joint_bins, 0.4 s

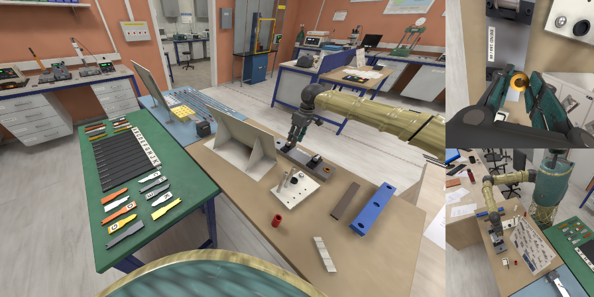R joints 100 34 83 86 99 89 2, 842 -131 141, -1 0 -100, -76 65 1, 31. Torso joints 604. Base. Camera 131 27 610, 72 24 -65, 32 -95 0

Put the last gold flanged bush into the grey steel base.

116 96 129 80 123 124 112 48 129 128 128 128
